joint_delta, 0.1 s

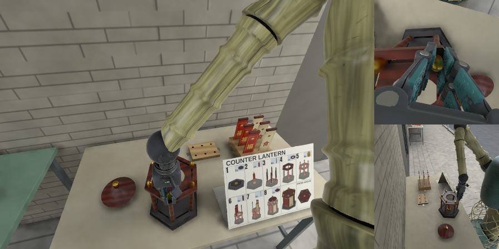R joints 142 17 41 140 -68 -39 95, 439 -41 230, 0 0 -100, 9 100 0, 13. Torso joints 681. Base. Head -15 37. Camera 134 -22 763, 77 -21 -61, -26 -97 0

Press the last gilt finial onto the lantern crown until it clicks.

R502508506499510490492487 B500500500
